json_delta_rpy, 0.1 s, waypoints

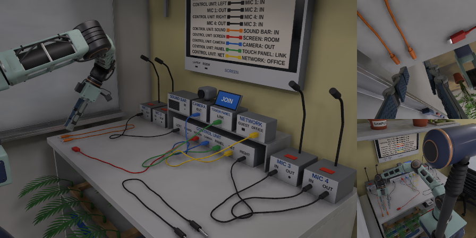R 396 318 894, -56 10 -82, -19 -98 1, 36. Base. Camera -6 -883 1309, 59 74 -32, 78 -62 0

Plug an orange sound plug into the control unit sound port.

{"arm": {"position": {"x": -3.9, "y": 3.1, "z": -35.0}, "rotation": {"roll": 0.1, "pitch": 0.5, "yaw": 5.3}}, "base": {"forward": 0.0, "left": 0.6, "turn_left": 0.0}}
